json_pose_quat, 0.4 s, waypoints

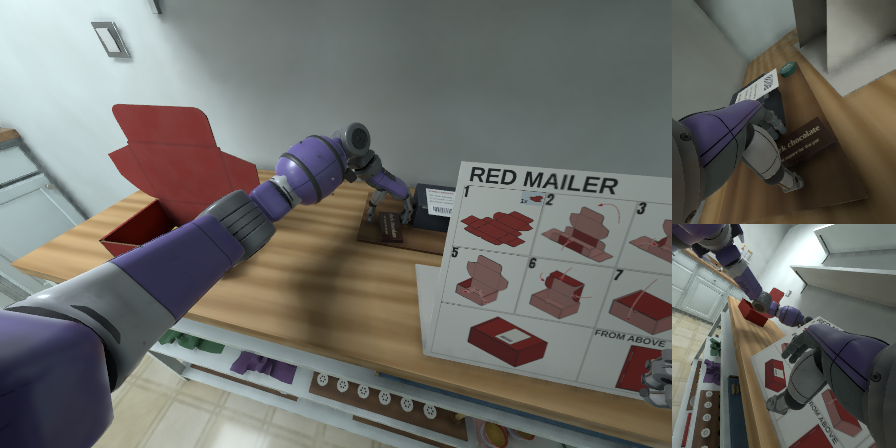R 351 -240 127, 16 47 -87, 27 83 50, 67, tips 15 6 124, 21 88 126, 4 88 125, -13 88 121. L 656 113 28, 1 -3 -100, -37 93 -3, 72, tips 16 -2 125, 21 -90 126, 3 -88 125, -12 -90 122. Base. Head 26 40. Camera 182 38 395, 69 33 -64, 43 -90 0
{"right": {"position": [0.351, -0.240, 0.127], "rotation": [0.044, 0.152, 0.954, 0.253], "gripper": 0.067, "thumb": [0.015, 0.006, 0.124], "index": [0.021, 0.088, 0.126], "middle": [0.004, 0.088, 0.125], "ring": [-0.013, 0.088, 0.121]}, "left": {"position": [0.656, 0.113, 0.028], "rotation": [0.005, -0.190, 0.982, -0.016], "gripper": 0.072, "thumb": [0.016, -0.002, 0.125], "index": [0.021, -0.090, 0.126], "middle": [0.003, -0.088, 0.125], "ring": [-0.012, -0.090, 0.122]}, "base": [0.000, 0.000, 0.000], "head": [0.449, 0.699]}

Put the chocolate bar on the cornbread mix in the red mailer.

{"right": {"position": [0.351, -0.241, 0.127], "gripper": 0.066}, "left": {"position": [0.631, 0.104, 0.022], "rotation": [0.003, -0.181, 0.983, -0.016], "thumb": [0.015, -0.003, 0.125], "index": [0.021, -0.089, 0.126], "middle": [0.004, -0.092, 0.125], "ring": [-0.012, -0.089, 0.122]}}
